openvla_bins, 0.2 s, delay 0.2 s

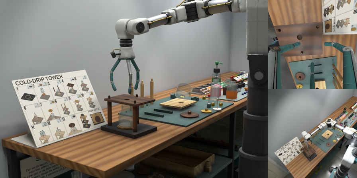R -33 0 1770, 1 98 18, -25 -17 95, 103, tips 0 -58 200, 50 29 199, -50 29 199. Base. Camera 518, 0 -98 -19

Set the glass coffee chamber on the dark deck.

142 126 141 128 120 127 107 128 129 128 127 127 128 129 127 128 128 128 128
